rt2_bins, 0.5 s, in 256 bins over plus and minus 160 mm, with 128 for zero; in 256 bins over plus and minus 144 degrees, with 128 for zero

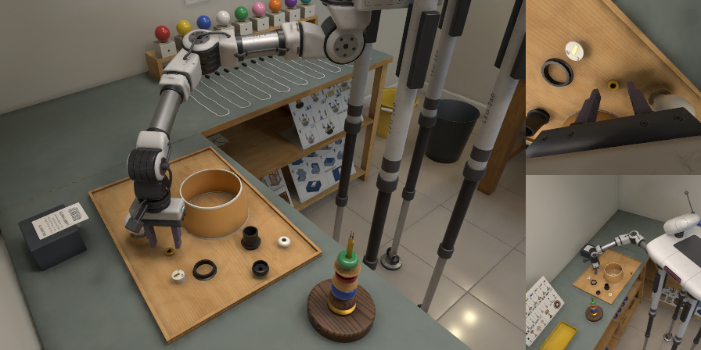R 732 322 51, 0 1 -100, 97 -23 0, 48. Base. Camera 580 1016 762, -10 -78 -61, -99 14 -3

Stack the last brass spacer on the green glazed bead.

0 128 128 122 128 128 128 143 128 128 128
